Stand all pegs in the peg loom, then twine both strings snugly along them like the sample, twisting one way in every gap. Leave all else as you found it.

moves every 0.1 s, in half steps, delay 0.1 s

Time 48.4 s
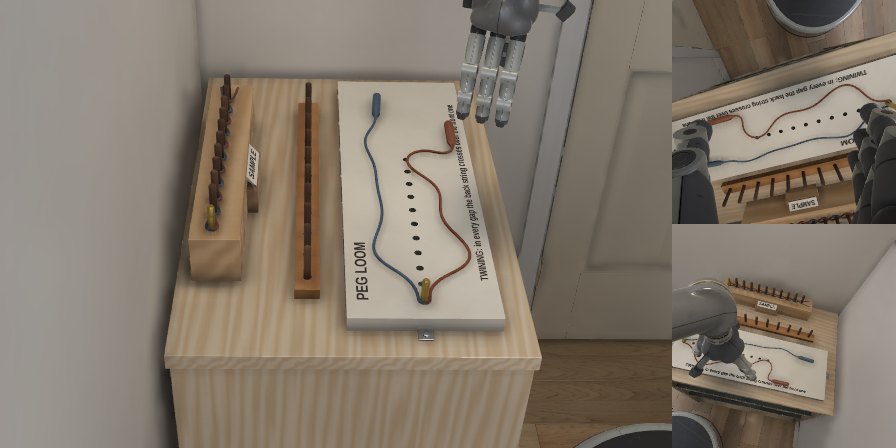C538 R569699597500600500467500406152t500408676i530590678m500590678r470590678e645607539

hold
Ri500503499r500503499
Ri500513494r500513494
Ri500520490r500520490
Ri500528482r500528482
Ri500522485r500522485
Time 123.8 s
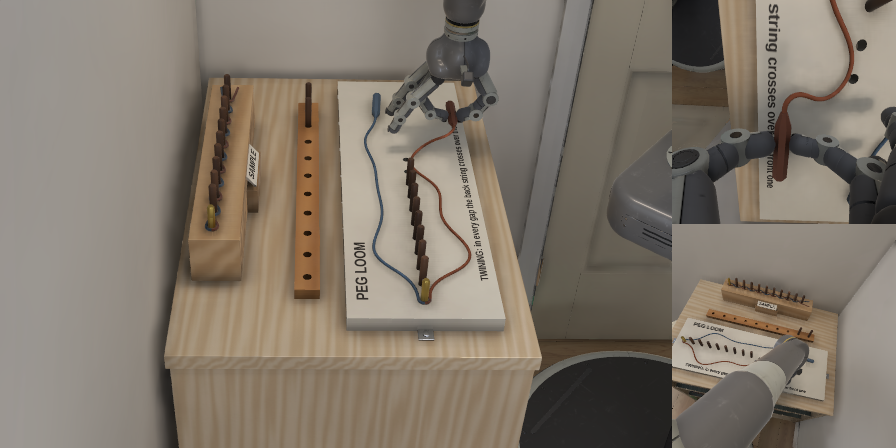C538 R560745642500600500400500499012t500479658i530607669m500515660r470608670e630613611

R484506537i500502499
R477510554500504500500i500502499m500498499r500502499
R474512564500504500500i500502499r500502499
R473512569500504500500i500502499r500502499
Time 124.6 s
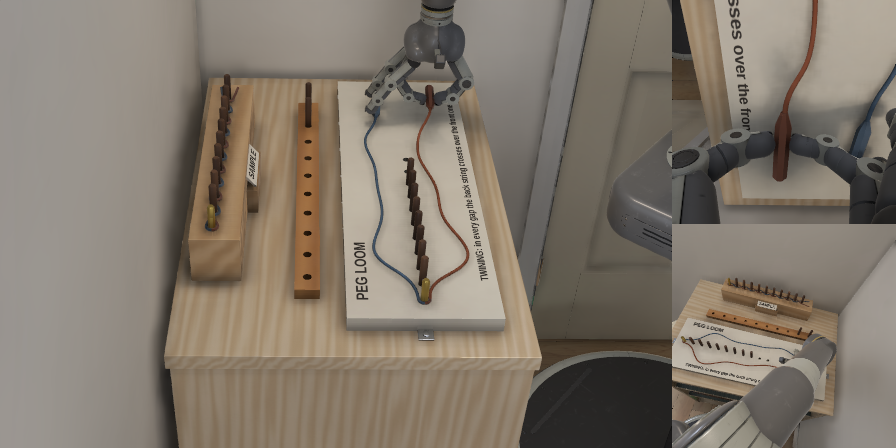C538 R551749664501600499400501503013t500479658i530611667m500515660r470612667e620622625

R496530539502502501500
R501528527i500501499r500501499
R500522521
R499512517
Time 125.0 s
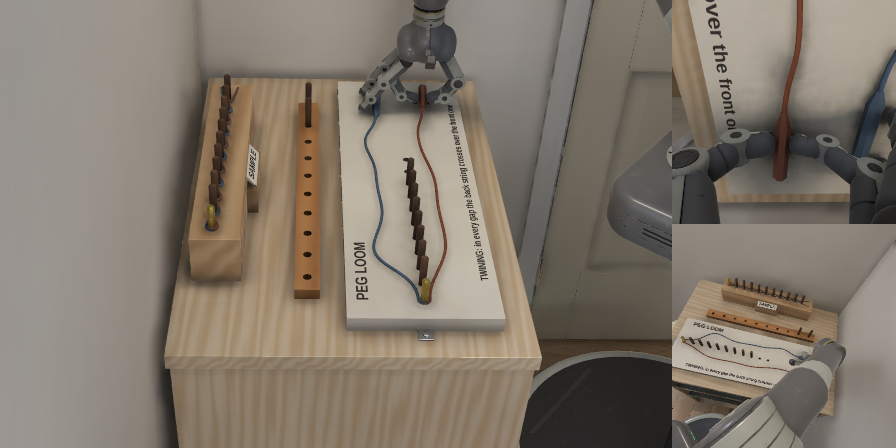C538 R549755674500600500400500505013t500479658i530612667m500515660r470612667e616629632

R497504516
R497504510
R500502506
Rm500498500
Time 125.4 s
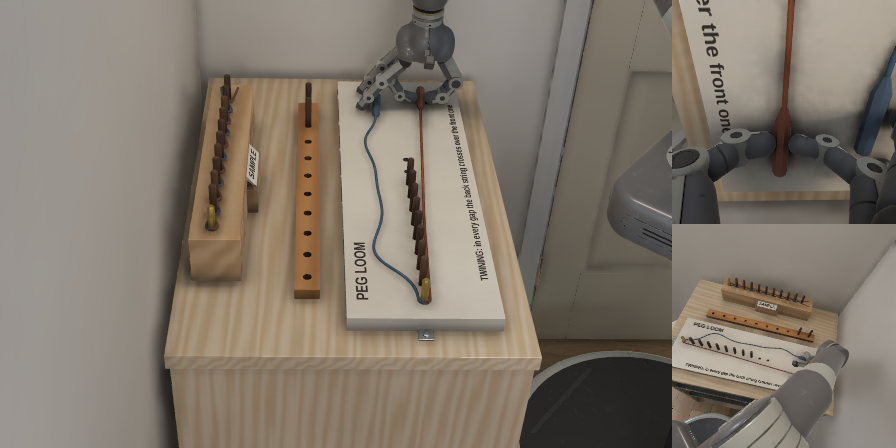C538 R548756676499600500400499505012t500479657i530613666m500514659r470614666e616629633

R502502501500500497500
R500502500
hold
Rt500502500
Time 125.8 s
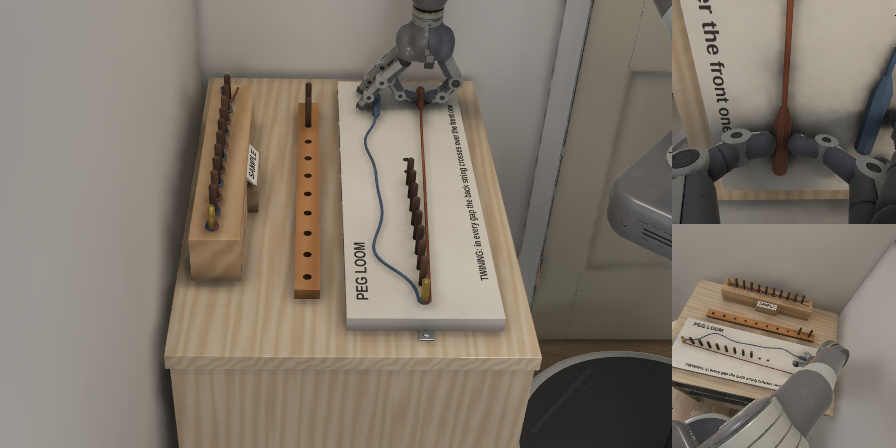C538 R548756677499600500400499504011t500480657i530614665m500514660r470614666e616629633

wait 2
R500502497t500501500
R500502494t500499500i500499500m500499500r500499500
Rt500498500i500501500m500502500r500501500
Rt500496500i500501500m500503500r500501500
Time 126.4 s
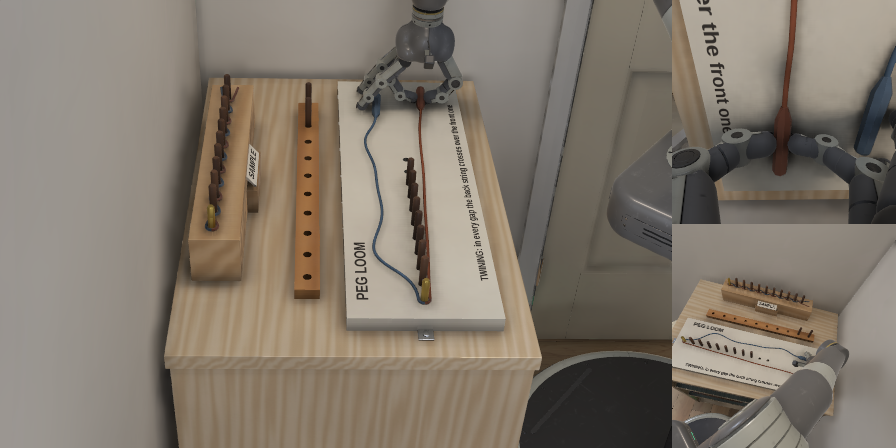C538 R548756676500600500400500505011t500480658i530613665m500514660r470614665e616629633

R500500497t500495500i500500501m500505500r500500501
R498498499t500492500i500502498m500509500r500499501
R498496499t500496500i500503497m500508500r500505496
R500492500i500508493m500506500r500506495
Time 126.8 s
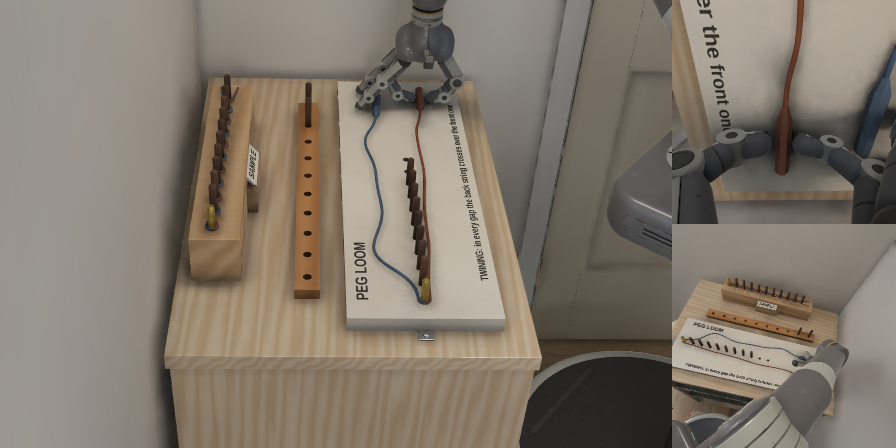C538 R548756676500600500400500505026t500473658i530616664m500522660r470616665e616629633

R500474500i500508494
R500454500i500506495r500505496
R502438501i500503498r500505496
R502434501r500505496
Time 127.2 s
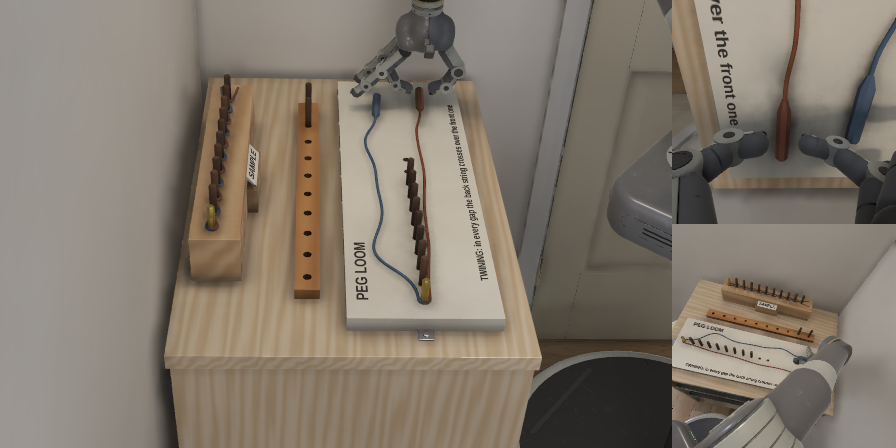C538 R548747676500600500400500505028t500473658i530622659m500525660r470622660e619626630

R500444503i500504497r500503497
R499460502i500503497
R500480503
hold
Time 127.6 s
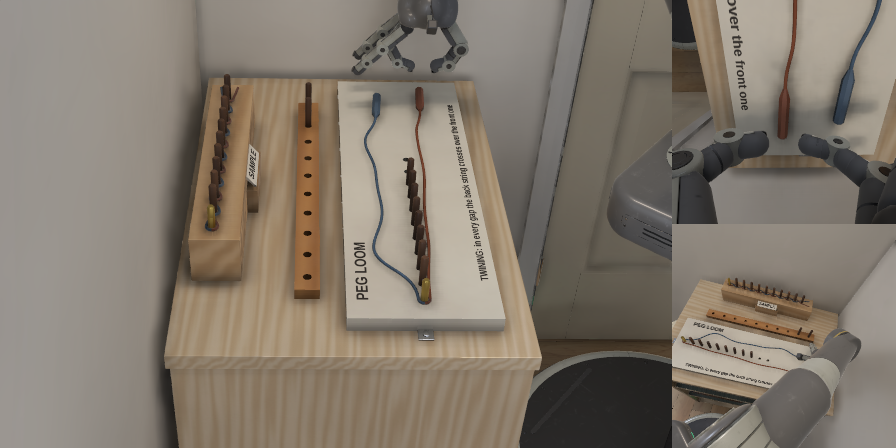C538 R549738677500600500400500505028t500473658i530625657m500525660r470624657e621623627

hold
hold
R498500499t500500501
Rt500492508m500508507
Rt500474519m500528518
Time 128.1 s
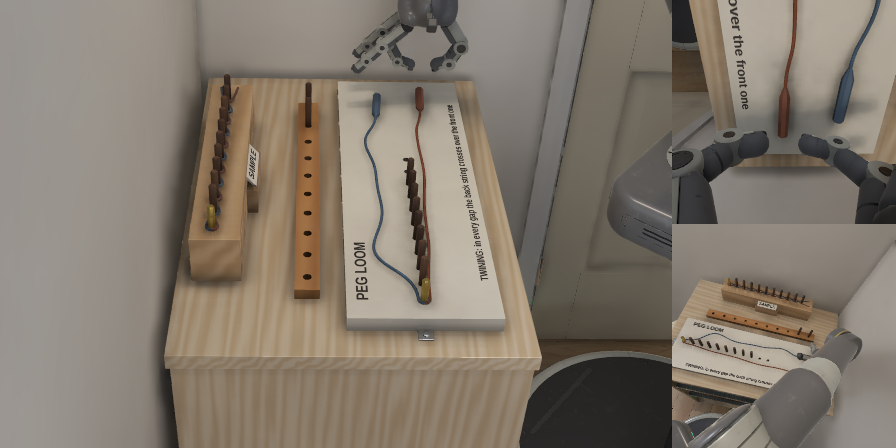C538 R548738677500600500400500505031t500472659i530625656m500526661r470625657e621623627

Rt500450520m500551519
Rt500445511m500556510
Rt500460502
Rm500519497
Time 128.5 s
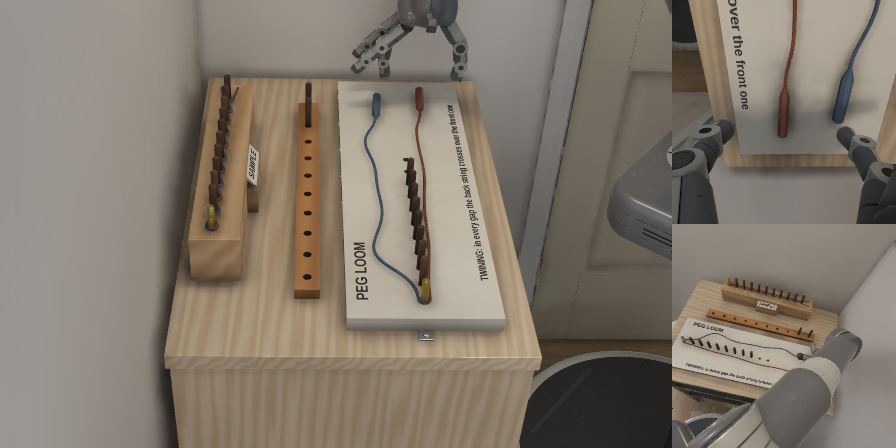C538 R548738677500600500400500505143t500418679i530625656m500584680r470625657e621623627

Rt500489497
hold
R498498499500502500500t500501499m500496500
R488486495500516500500t500510499m500488500
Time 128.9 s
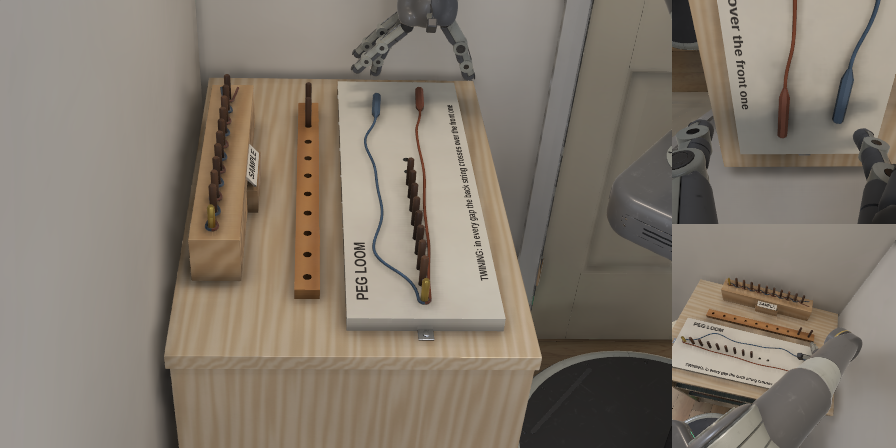C538 R548738677500600500400500505152t500408676i530625656m500590678r470625657e621623627

R475472492500534500500t500511500m500488500
R462470486500550500500t500510499m500489499
R456474484500562500500t500508499m500489499
R455484482500568500500t500507500m500489500
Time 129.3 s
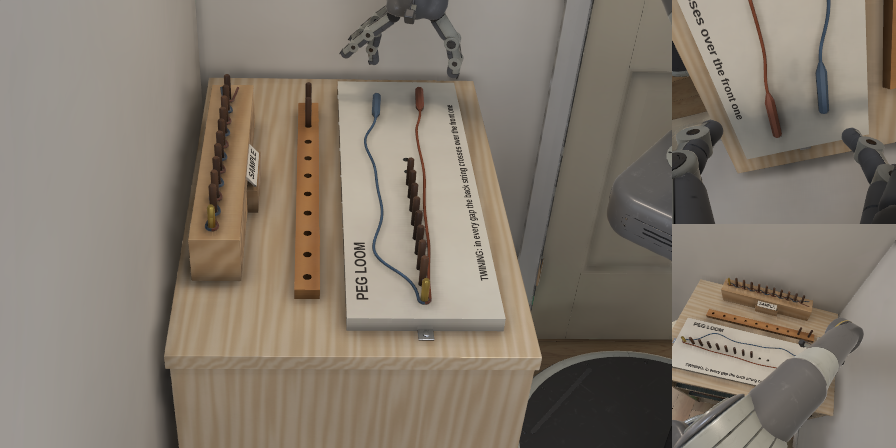C538 R541732674500600500408500540128t500422676i530625656m500573678r470625657e617624624

R455492482500568500500t500506500m500488500
R453496484500568500500t500507500m500487500
R453494484502568501500t500508499m500488500
R453494484502568501500t500508499m500488500
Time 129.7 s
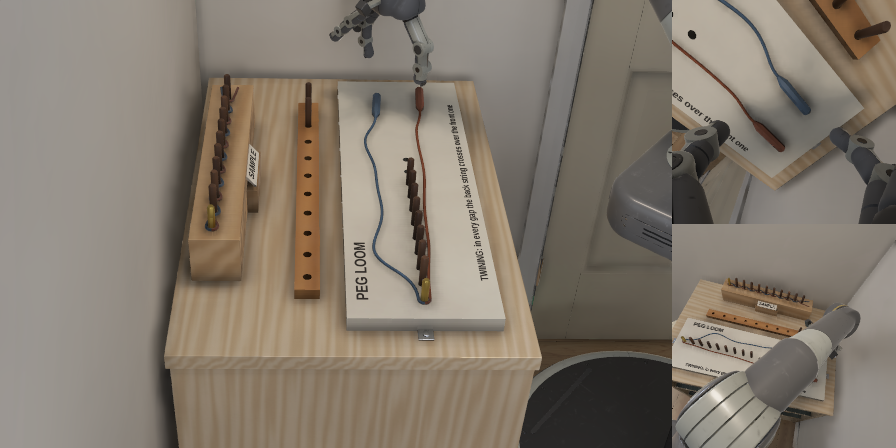C538 R532730671500600500436500577108t500428676i530625656m500560678r470625657e611626622

R453494484500570500500t500508499m500488500
R453496484500570500500t500509500m500488500
R455494482502568501500t500509500m500488500
R455494482502568501500t500510500m500488500e471520491
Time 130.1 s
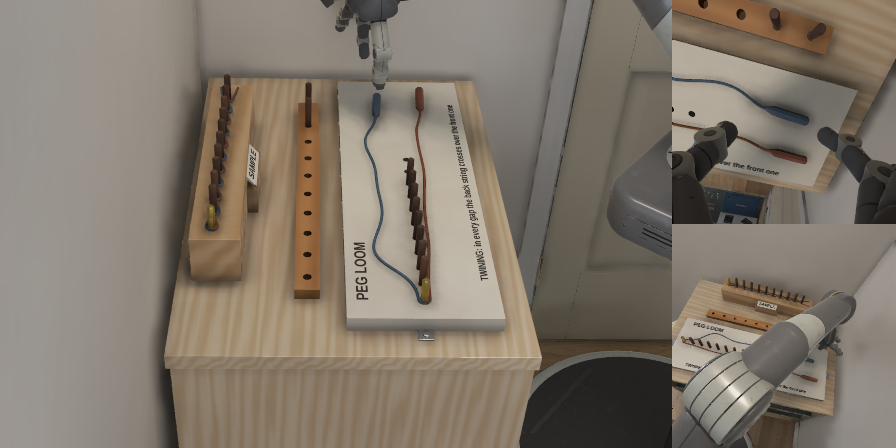C538 R520729667501600500491500600083t500439676i530625656m500545678r470625657e601631617

R453494484499568502500t500510500m500488500
R453496484499568502500t500510500m500488500
R455494482502568501500t500512500m500488500
R455494482502568501500t500512500m500490500
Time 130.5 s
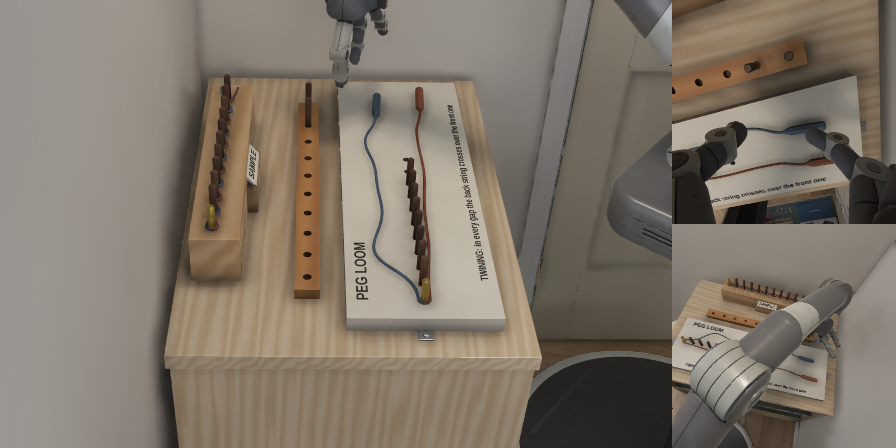C538 R510728663500600500543500590058t500450676i530625656m500531678r470625657e594637615

R455498485500566500500t500512500m500495500
R455506485500556500500t500512500m500497500
R458514485500544500500t500512500
R462526486500528500500t500512500
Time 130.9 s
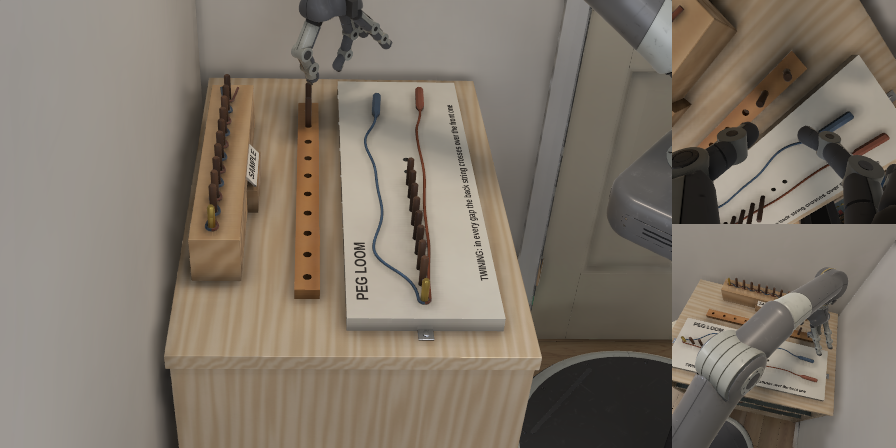C538 R500729659501600500577500564039t500463676i530625656m500525678r470625657e586645613

R468536488502516501500t500501500i500499501m500498500
R472538489t500505499i500497503m500489497r500497503
R480530493t500503500i500500501m500499500r500500501
R490516497t500505500m500502500
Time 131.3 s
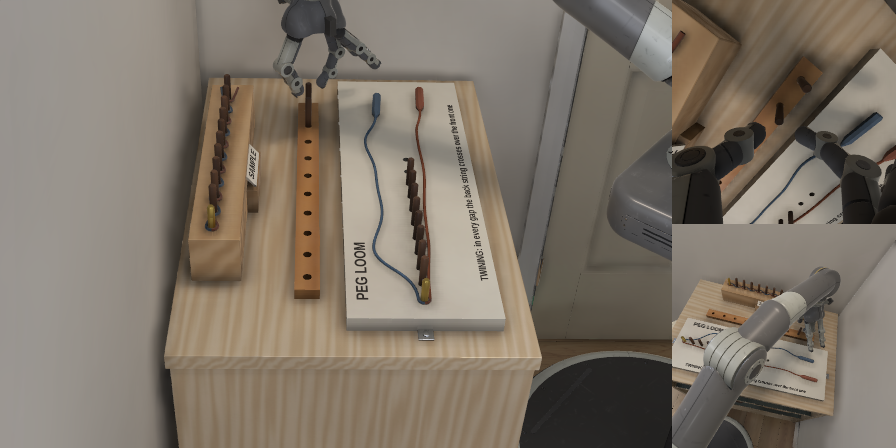C538 R495735657500600500581499558028t500468676i530624658m500520677r470624658e582651612

Rt500504500r500501499
R500498500t500504499i500499501m500494498r500499500
Rt500509497i500496504m500483494r500496503
R500504500t500501500i500500499m500499500r500502498
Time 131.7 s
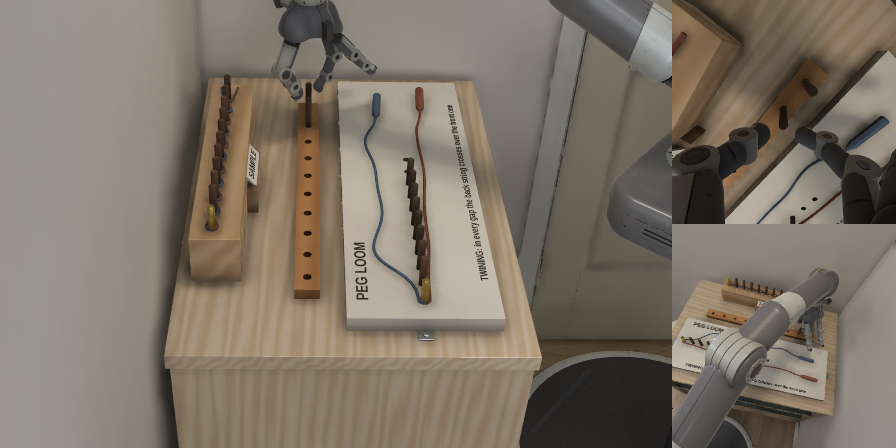C538 R494737657500600501581500558019t500474675i530623658m500517676r470619662e581652612

R501514498t500501501i500502498m500503502
R502528501t500501502m500503504
R500534503t500503501i500502498m500499502
R500532500t500504501m500497501
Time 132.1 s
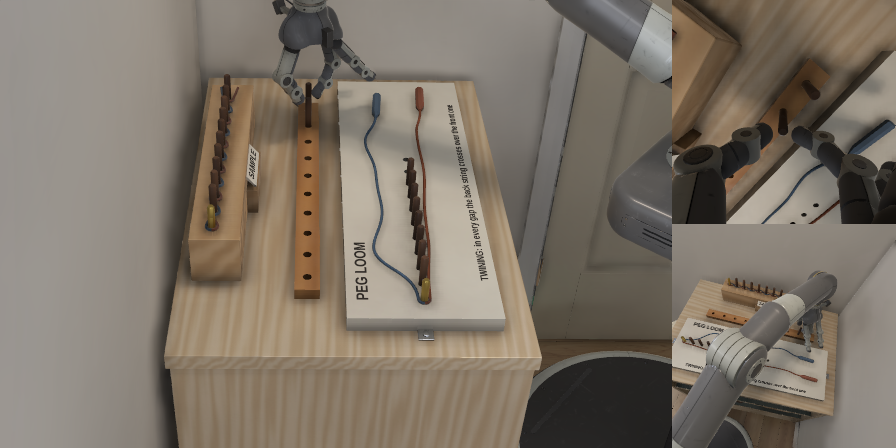C538 R494741657500600501581500559019t500476676i530625657m500518678r470621660e580653612

R500520500t500505500m500495500
R500506500t500505500m500495500
Rt500506500m500495500
Rt500501500m500499500
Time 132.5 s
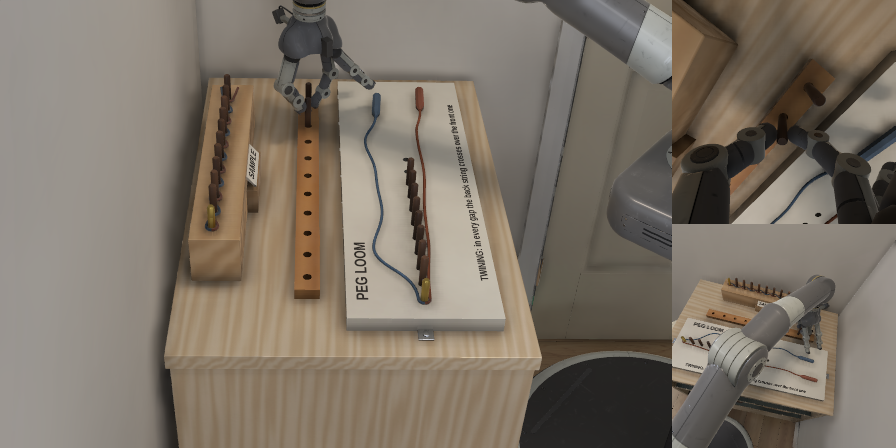C538 R494745657500600500581500559010t500481676i530624657m500514678r470622660e580654613

Rt500506498i500497503m500490496r500501499
R500498500t500511495i500495505m500481491r500498502
R500490500t500515493i500493506m500476488r500494505
R500480500i500492506m500478489r500492506
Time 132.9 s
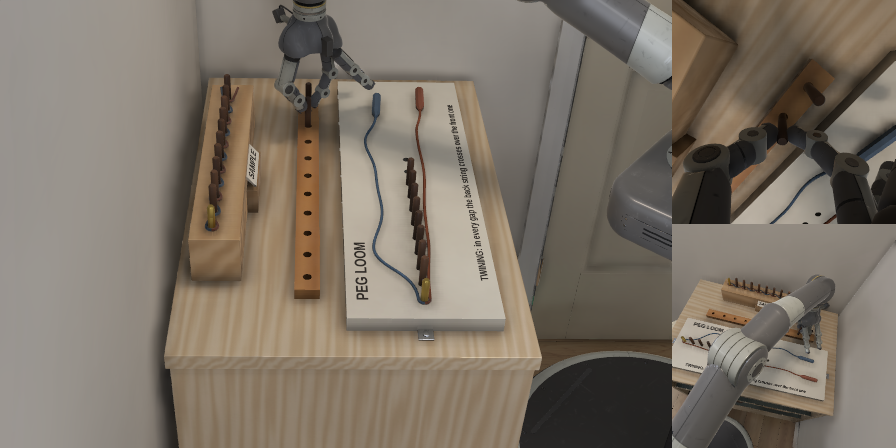C538 R494744657500600501581500559006t500482676i530622660m500512678r470620662e580654613

R500468500t500515494i500492506m500477489r500491506
R501462498i500492506r500493505
R508464494i500492505r500492505
R519470484i500492505r500492505
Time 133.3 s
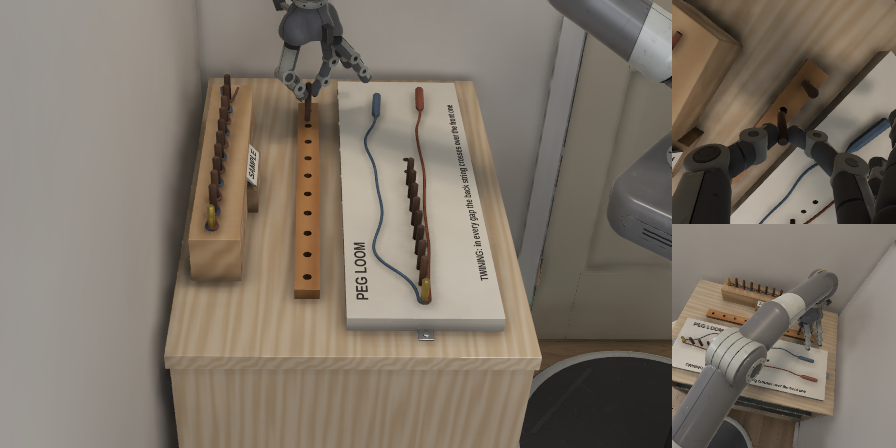C538 R494737657500600501581500558006t500483675i530612667m500512678r470610668e581652612

R539480467i500492505
R559492450500500497500i500492505r500494503
R574498435501500496500i500492505r500495502
R582500428
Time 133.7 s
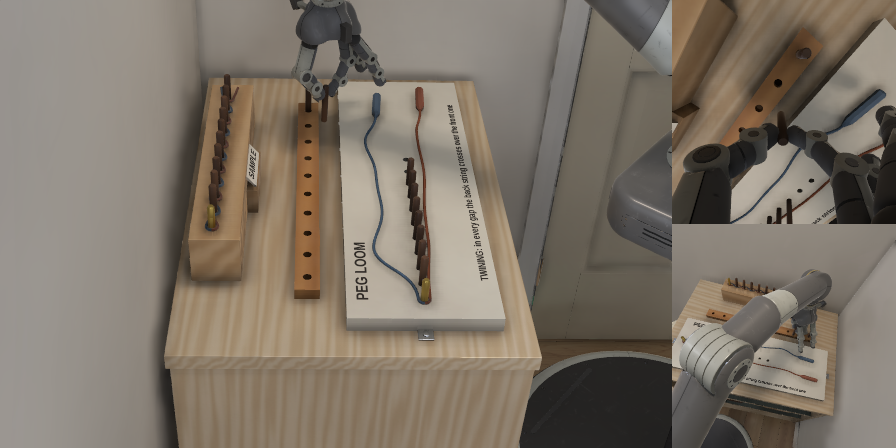C538 R504734648501600501581499559006t500483675i530602673m500512678r470602673e587641607

R588500425503500497500i500496502r500495502
R589500426i500499500r500495502
R589500426501500496500
R585500428i500499500
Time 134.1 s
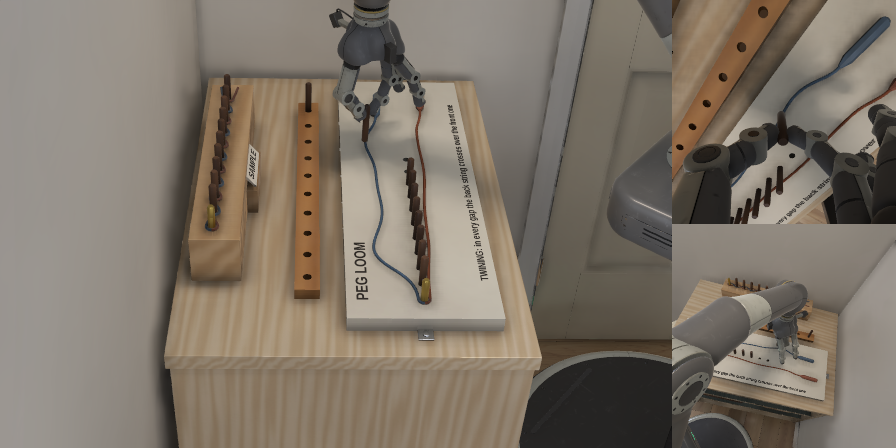C538 R523734632501600502581498559006t500483675i530598675m500512678r470596676e602624596

R573500436501500496500i500497501
R560502449
R537512466501500496500
R519520484
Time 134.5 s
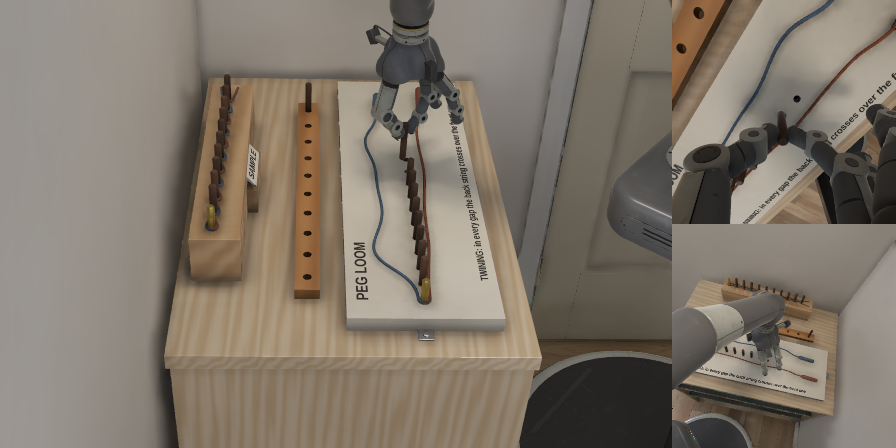C538 R538735619503600503581496558006t500483675i530595676m500512678r470595676e615615589

R505516494
hold
hold
hold
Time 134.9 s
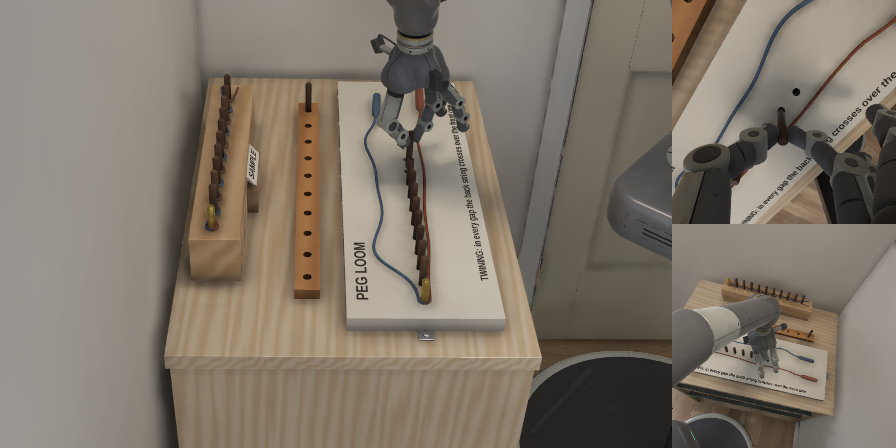C538 R539737618504600504581495558006t500483675i530595676m500512678r470595676e615615588

R500506503
R500512503499500502500
R502512501
R500510500
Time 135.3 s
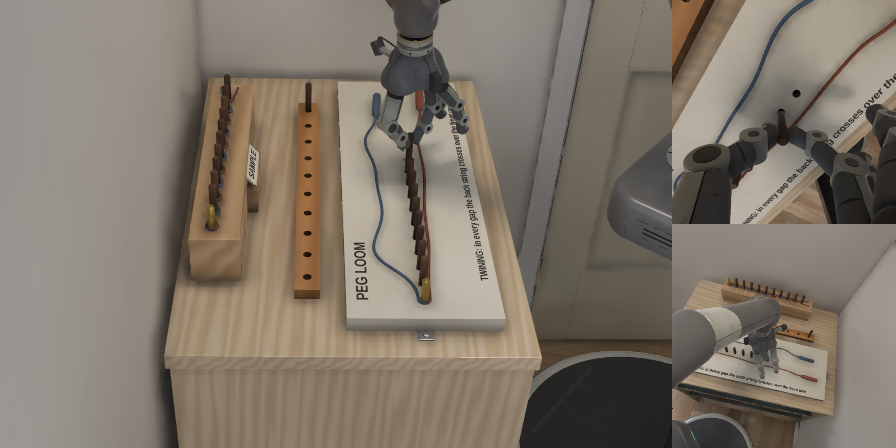C538 R539739618504600503581495559006t500483675i530595676m500512678r470595676e615615589

R500510500
R500512500
hold
hold
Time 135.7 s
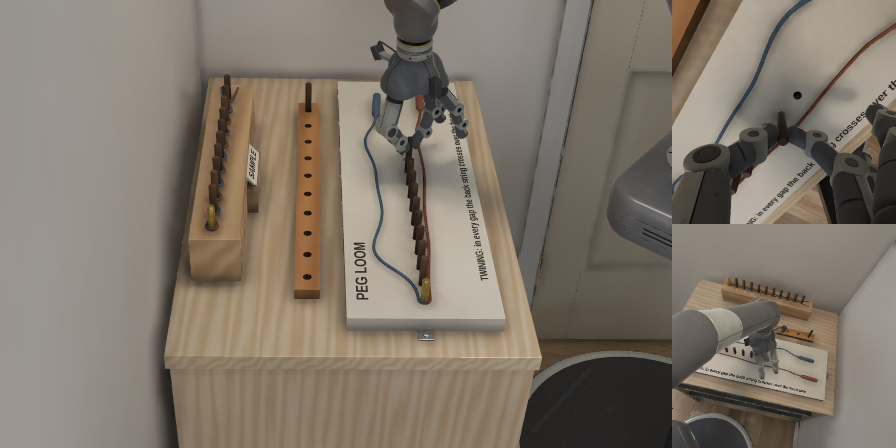C538 R539741618503600503581495558006t500483675i530595676m500512678r470595676e614616589

hold
R500514500t500521490i500501500m500467481r500501500
R500524500t500524488m500462477
R501528498i500499500
R503526500r500499500
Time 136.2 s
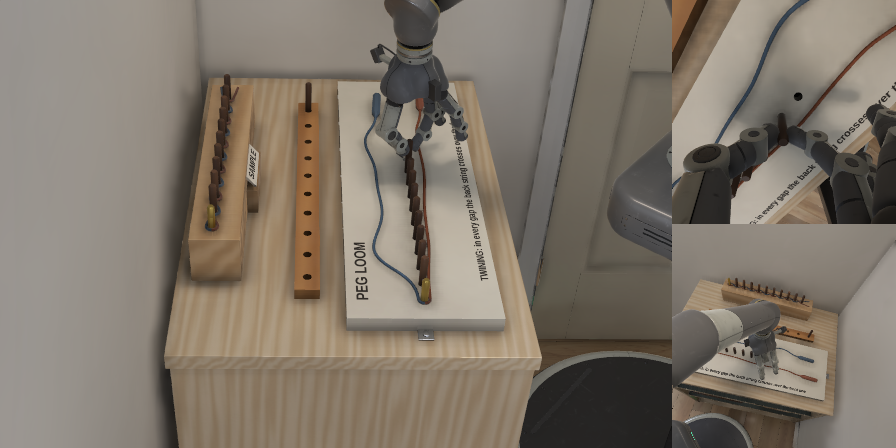C538 R539743618503600503581496558005t500484675i530596676m500512677r470596676e612616589

R503520500
R500512500
hold
hold
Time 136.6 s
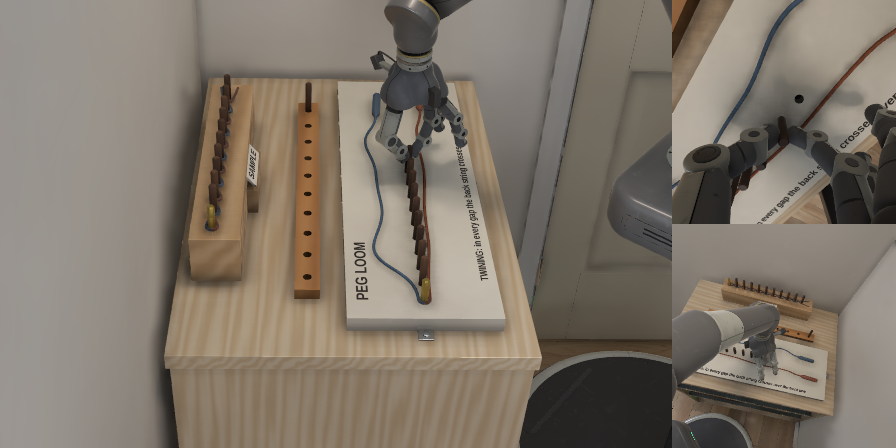C538 R539746618503600503581496558005t500484675i530594676m500512677r470595676e611617589

R500502500t500512495m500479491
R500498500t500499500m500499500
R500496500t500499500m500501500
R500492500t500498500m500502500
R500476500t500497499m500503499
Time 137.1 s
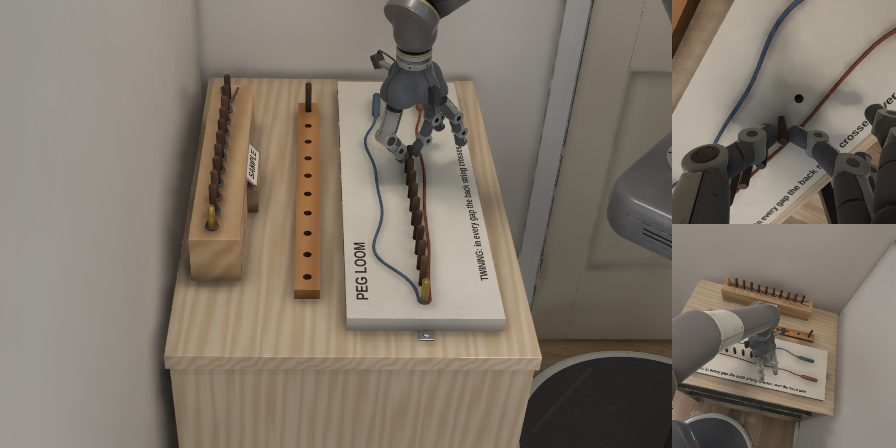C538 R539745618503600503581495559009t500482675i530594676m500514678r470595676e611617589

R500460500t500492500i500509496m500509500r500509496
R496454505t500491500i500516491m500511499r500516491
R488458514t500495501i500517491m500508500r500517491
R471476533497500500500i500516490r500516490
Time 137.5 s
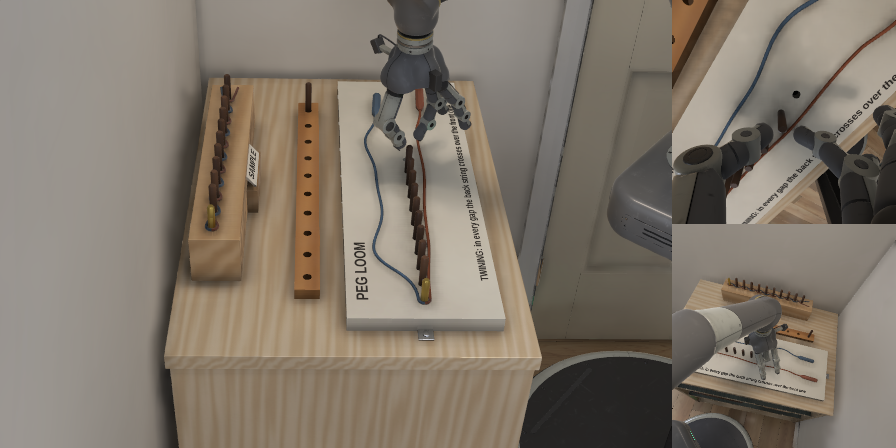C538 R539737619503600503581496559025t500475675i530604671m500522678r470605671e615615589

R455492553i500513491r500513491
R440502570i500512491r500511491
R434502578499500502500r500508493
R430502582i500505496
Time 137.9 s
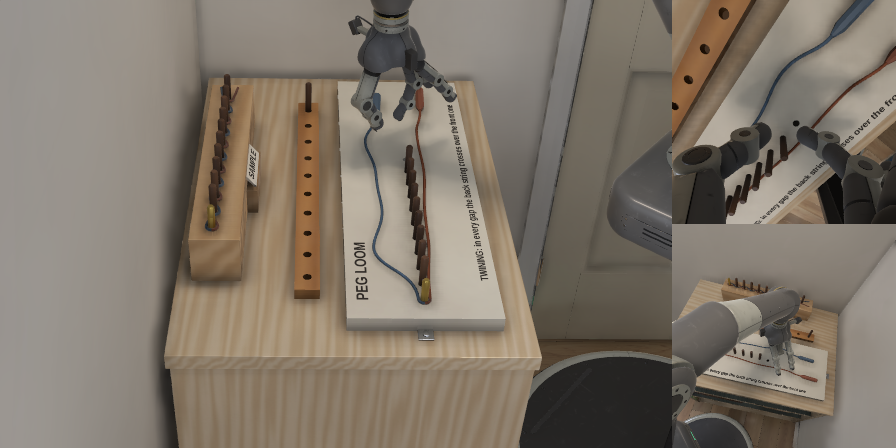C538 R528735631503600502581496559027t500474676i530622660m500524678r470621660e608620593

R430502582500500503500
R430502582500500503500r500501499e447556552
R430502582499500504500e449564556
R431502583e450574555
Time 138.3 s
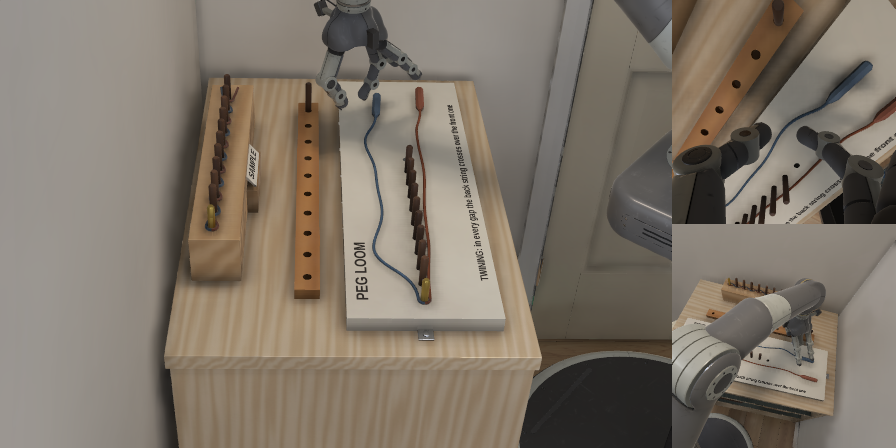C538 R510735652502600501581498559027t500474676i530624657m500524678r470624657e591636606

R434502578
R439502569500500503500
R446502560
R461506546
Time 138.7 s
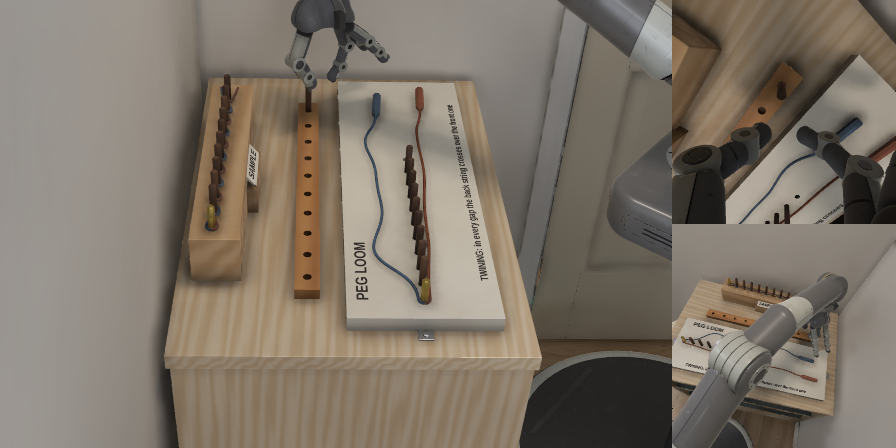C538 R498735665502600500581499559027t500474676i530624657m500524678r470624657e583650615

R477510527500500503500
R488508514
R496504505500500503500
hold
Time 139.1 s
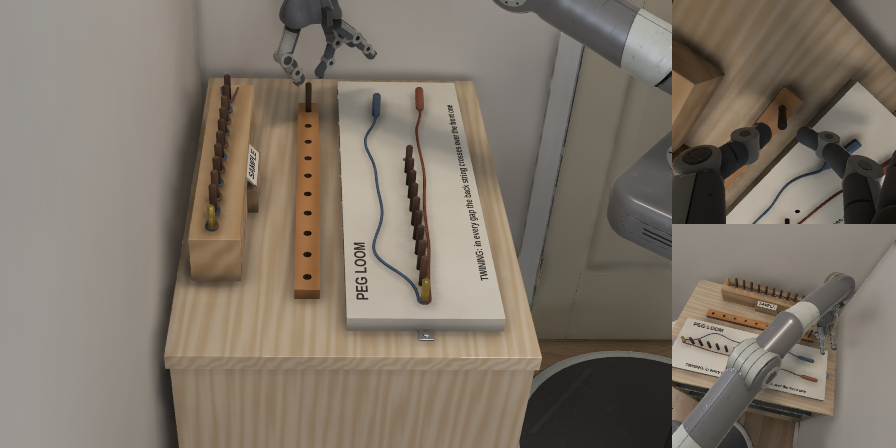C538 R494737671501600500581499559027t500474676i530624657m500524678r470624657e579663621

R500498500
hold
hold
R500508500t500505500m500496500
R500522500
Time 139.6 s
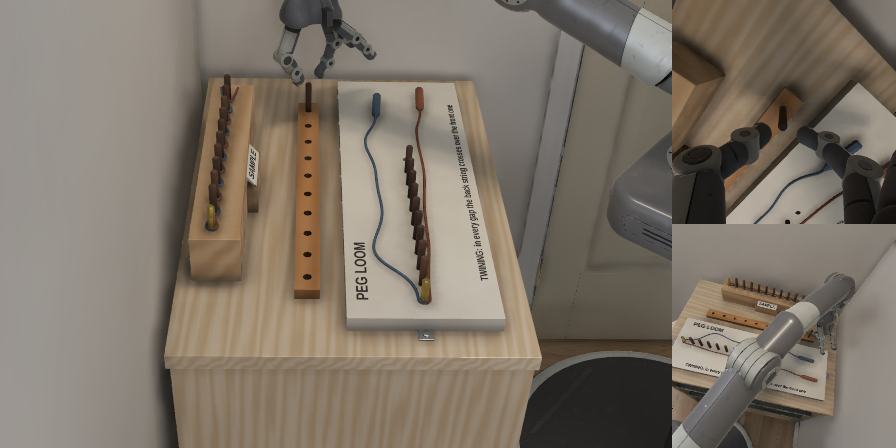C538 R494737671500600500581500559027t500474676i530624657m500524678r470624657e579663621

R498532499
R498532499t500505500m500496500
R500524500t500505500m500496500
hold
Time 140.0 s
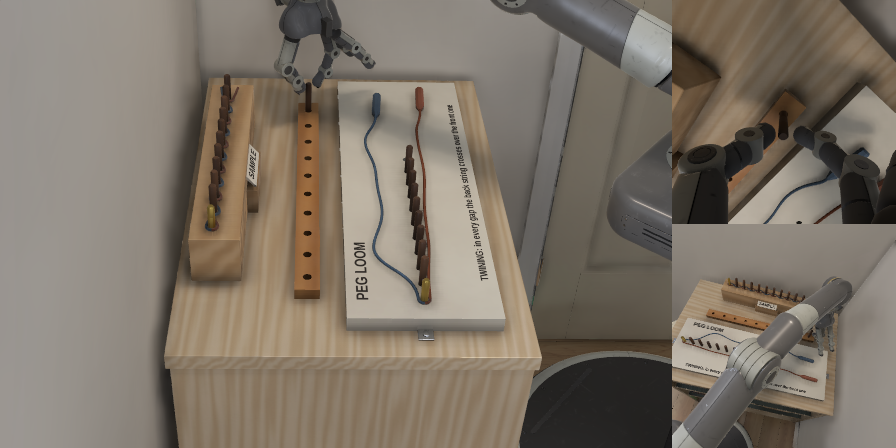C538 R493744671500600500581500559017t500480676i530624657m500520678r470624657e578664621

Rt500505500m500496500
Rt500505500m500496500
hold
Rt500502499m500496498r500500501
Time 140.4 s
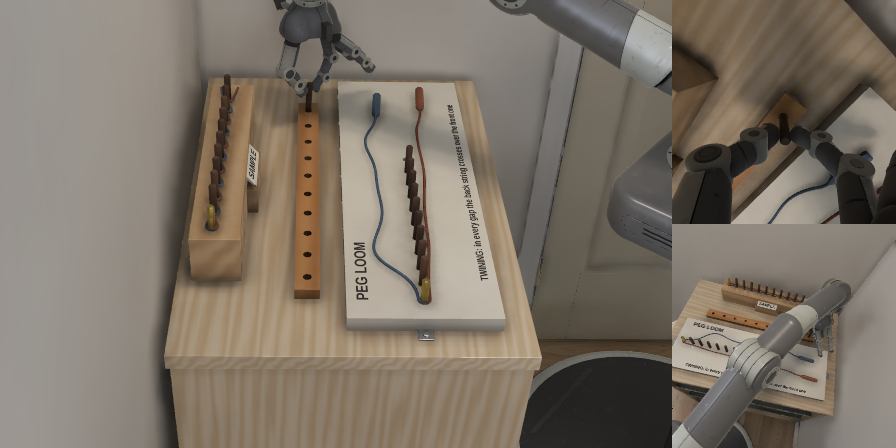C538 R493744671500600500581500559009t500484676i530624657m500517678r470624657e578664621

R500494500t500507496i500497503m500487494r500496504
R500486500t500513494i500493506m500479490r500493506
R500474500t500514493i500491508m500479490r500493506
R500464500i500492506m500479491r500492506
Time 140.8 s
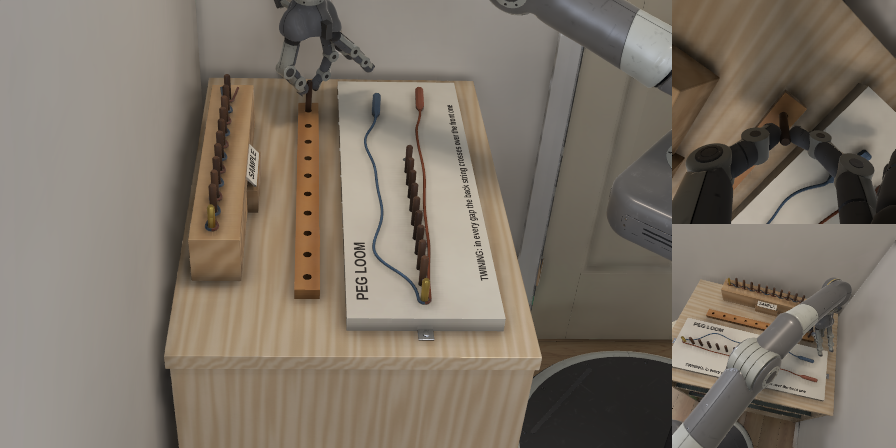C538 R493743671500600500581500559006t500485675i530622660m500515677r470621660e578664621

R507462495t500513494i500492506r500492506
R512464489i500493505r500492506
R526474475r500492505
R541490461501500498500r500492505
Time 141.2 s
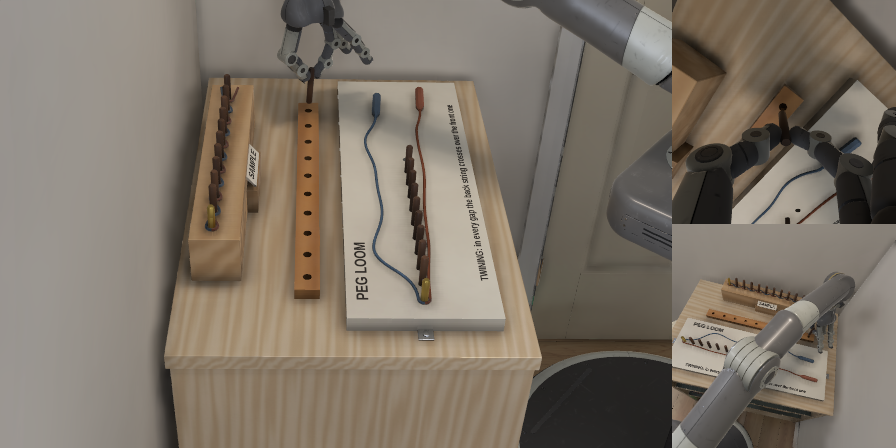C538 R495735670500600500581500559006t500486675i530609670m500515677r470612667e580659620

R553498450i500501499r500492505
R562498440501500498500r500492505
R571498432501500496500
R579498426
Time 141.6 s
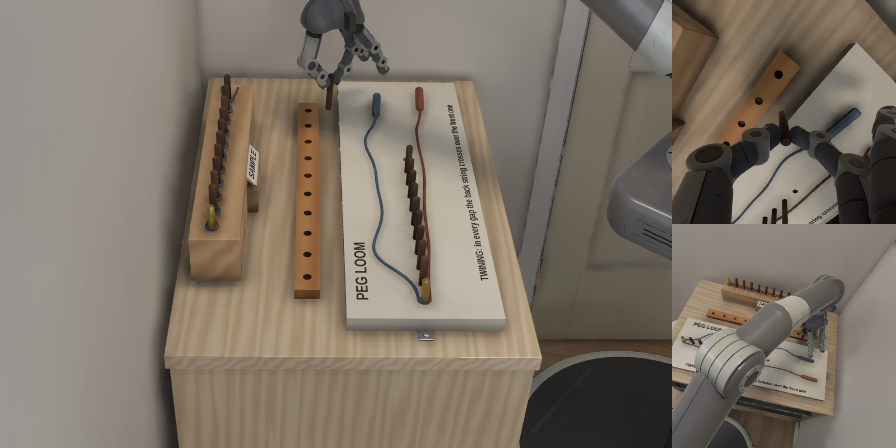C538 R507734657500600501581499559006t500486675i530604673m500515677r470602673e591637608

R583500421501500496500
R587500419
R587500417501500496500
R579502426501502496500
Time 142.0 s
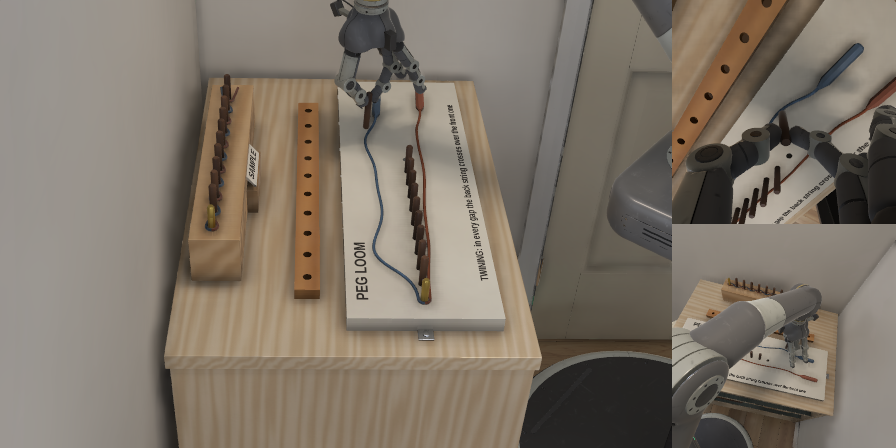C538 R523734642502600502581498559006t500486675i530603673m500515677r470600675e602624599

R566502438501500496500
R545510457501500496500
R524520475
R508518491
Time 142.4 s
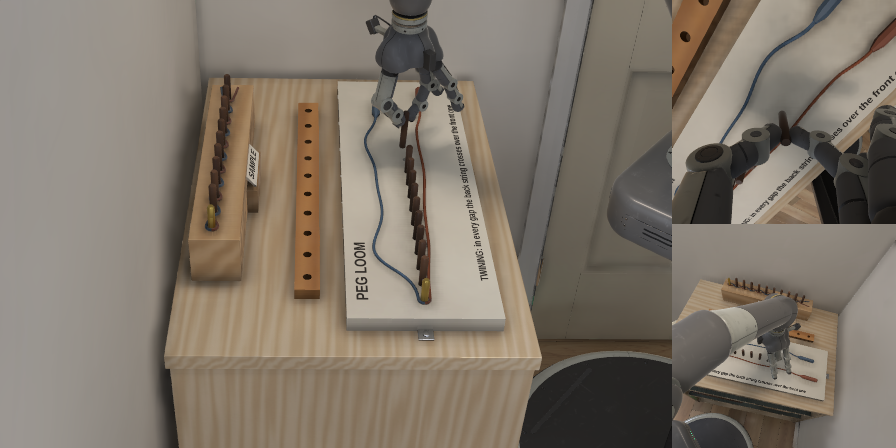C538 R538735629503600504581495558006t500486675i530603673m500515677r470600675e614616592

R503508500
hold
hold
R498506499501500498500
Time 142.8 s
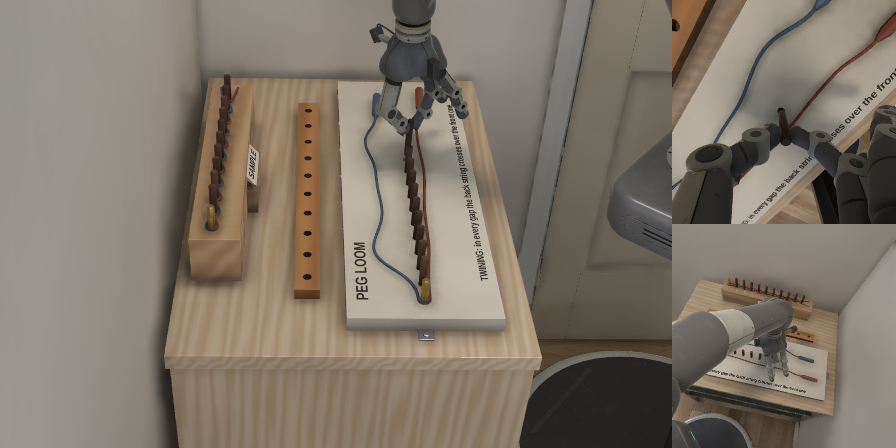C538 R539737627504600503581495558006t500486675i530603673m500515677r470599675e613616592

R497512497503500497500
R497512497
R498512499
R500512500
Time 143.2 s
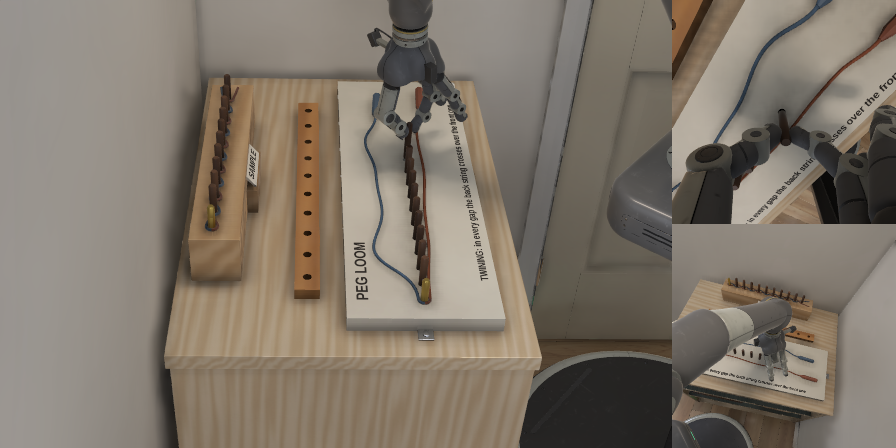C538 R538739627505600505581493558006t500486675i530603673m500515677r470599675e611617591

R500512500
hold
hold
hold
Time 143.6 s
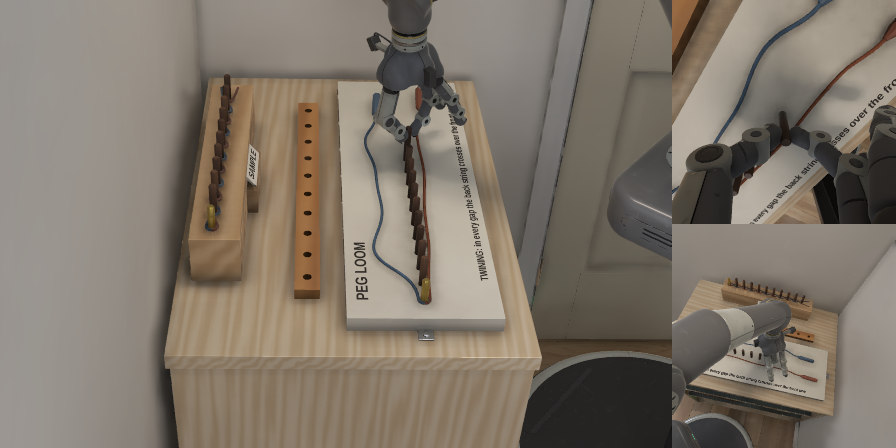C538 R538741627505600505581493558006t500486675i530603673m500515677r470599675e610618591

R502514501t500519491m500469484
R502524501t500522489m500465481
R500530500t500522489m500464480
R501530498
